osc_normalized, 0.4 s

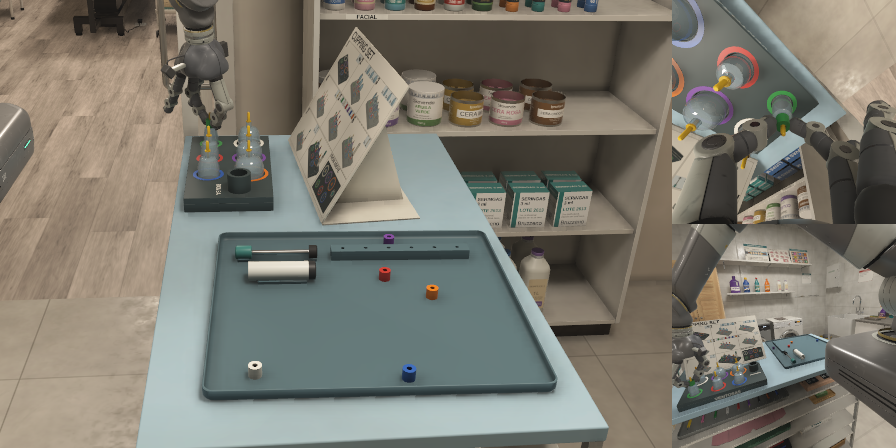R 415 553 92, 6 12 -99, -68 74 4, 12, tips 0 -20 175, 30 107 171, 0 15 177, -30 98 175. Base. Camera 546 -1118 703, 8 88 -46, 100 -7 3

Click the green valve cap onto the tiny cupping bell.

[-0.003, -0.003, -0.048, 0.000, 0.000, 0.000, 1.00, 0.000, 0.000, 0.000, 0.000, 0.000, 0.000, 0.000, 0.000, 0.000, 0.000, 0.000, 0.000, 0.000, 0.000, 0.000]
